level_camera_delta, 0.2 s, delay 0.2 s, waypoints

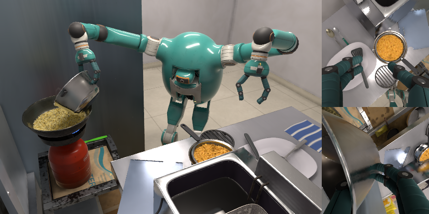R -307 549 1051, 25 90 -36, 96 -28 -2, 0, tips 0 -8 145, 12 7 147, -12 5 146. L 360 510 858, -10 94 -33, -96 0 30, 50, tips 0 34 146, 12 -34 146, -12 -33 147. Camera 1641, 1 54 84, 100 -2 0

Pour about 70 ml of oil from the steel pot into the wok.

R490491501497500494500t500522487i500477488m500488494 L500500500499499499501t500501500i500500500m500500500
